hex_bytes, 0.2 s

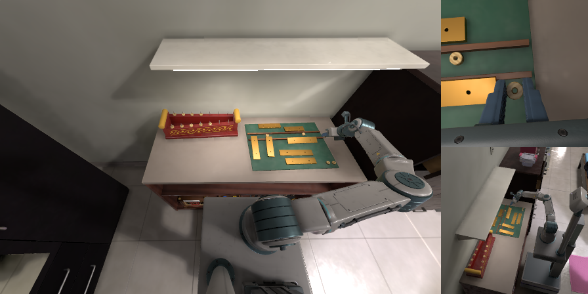R 647 701 572, -1 87 50, 100 -1 4, 19. Base. Camera 774, 0 82 57, 100 0 0

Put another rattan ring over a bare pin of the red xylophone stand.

8F564D72C800800800D8C800800800
